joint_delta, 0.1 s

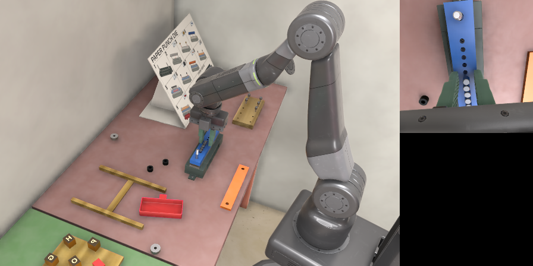R joints -6 30 98 0 52 -97, 489 -18 76, 0 0 -100, -97 -23 0, 22. Torso joints 383. Base. Camera 18 801 908, 40 -65 -65, -82 -57 7

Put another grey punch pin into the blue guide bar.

R500500498500502500500 B500500500
